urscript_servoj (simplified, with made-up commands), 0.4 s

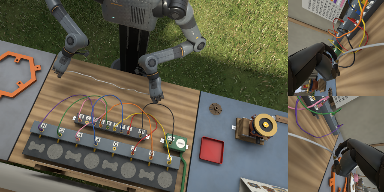R joints -15 63 -33 139 -13 -83 53, 393 -326 120, 2 -50 -87, 100 -6 5, 1, tips 16 33 107, 25 57 109, 6 45 63, -14 43 56. L joints -8 39 -42 131 -29 -95 48, 410 257 122, 3 49 -87, -98 -18 -14, 1, tips 17 -33 107, 25 -57 109, 6 -45 63, -14 -43 56. Torso joints 765. Base. Camera 877 175 1236, -38 0 -92, -22 97 9
right: servoj([-0.2700, 1.1069, -0.5832, 2.4190, -0.2260, -1.4530, 0.9327])
right: rq_move(252)
right: set_thumb([0.016, 0.033, 0.107])
right: set_index([0.025, 0.057, 0.109])
right: set_middle([0.006, 0.045, 0.063])
right: set_ring([-0.014, 0.043, 0.056])
left: servoj([-0.1332, 0.6879, -0.7266, 2.2950, -0.5139, -1.6619, 0.8425])
left: rq_move(252)
left: set_thumb([0.017, -0.033, 0.107])
left: set_index([0.025, -0.057, 0.109])
left: set_middle([0.006, -0.045, 0.063])
left: set_ring([-0.014, -0.043, 0.056])
set_torso([0.765])
set_base([0.000, 0.000, 0.0000])

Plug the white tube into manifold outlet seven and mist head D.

right: servoj([-0.0927, 1.0480, -0.4227, 2.4376, 0.2482, -1.4448, 0.7996])
right: rq_move(255)
right: set_thumb([0.019, 0.042, 0.103])
right: set_index([0.024, 0.047, 0.104])
right: set_ring([-0.013, 0.042, 0.057])
left: servoj([0.0259, 0.5512, -0.5482, 2.2757, -0.1920, -1.6532, 0.7629])
left: rq_move(254)
left: set_thumb([0.019, -0.039, 0.104])
left: set_index([0.025, -0.050, 0.105])
left: set_ring([-0.013, -0.042, 0.057])
